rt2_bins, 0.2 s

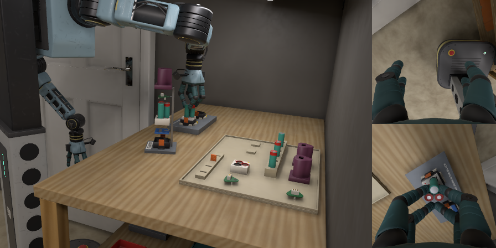R 439 -234 957, 0 2 -100, 0 100 2, 13, tips 19 -14 130, 19 15 130, -19 7 128, -19 -5 127. L 182 249 588, 0 0 -100, 0 -100 0, 112, tips 19 66 131, 19 -66 131, -19 -66 131, -19 66 131. Base. Camera -372 -1151 1224, 63 73 -27, 77 -64 5

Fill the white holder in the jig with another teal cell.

0 128 128 128 128 128 128 254 128 128 128 128 128 128 128 128 128 128 128 128 128 128 128 128 128 128 0 128 128 128 128 128 128 128 128 128 128 128 128 128 128 128
